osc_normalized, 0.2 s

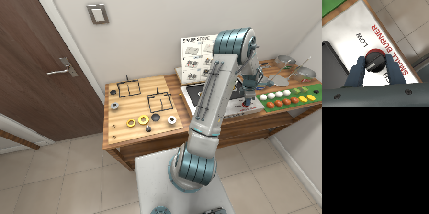R 341 -510 107, -19 -35 -92, -86 51 -1, 33. Base. Head -14 54. Camera -6 134 727, 57 -14 -81, -24 -97 0

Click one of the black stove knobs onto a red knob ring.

[0.004, 0.011, 0.003, 0.000, 0.000, 0.000, 0.98, 0.000, 0.000, 0.000, 0.000, 0.000]
